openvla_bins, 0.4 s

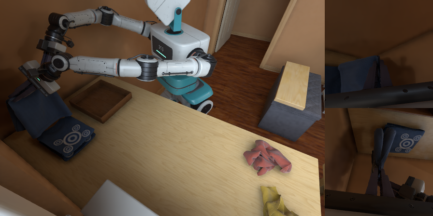R -525 -128 727, -32 95 4, 86 31 -40, 7. L -579 -43 655, -85 48 20, -52 -77 -36, 8. Base. Camera 690, 0 -70 -71

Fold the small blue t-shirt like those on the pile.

131 137 141 134 120 135 16 130 137 141 133 129 134 16 128 128 128
